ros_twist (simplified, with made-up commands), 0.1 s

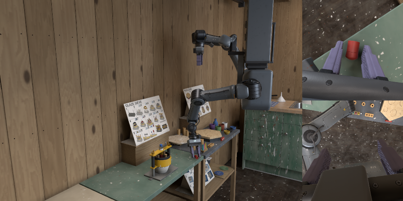R 392 5 693, 0 0 -100, 0 -100 0, 94. L 394 135 19, -22 40 -89, 88 47 0, 38. Base. Camera 151 1917 774, 31 -93 -18, -95 -31 -2

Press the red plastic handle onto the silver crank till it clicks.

right_twist: {linear: {x: 0.000, y: 0.000, z: 0.000}, angular: {x: 0.00, y: 0.00, z: 0.00}}
right_gripper: {position: 0.094}
left_twist: {linear: {x: 0.000, y: 0.000, z: 0.000}, angular: {x: 0.00, y: 0.00, z: 0.00}}
left_gripper: {position: 0.000}
cmd_vel: {linear: {x: 0.000, y: 0.000}, angular: {z: 0.00}}
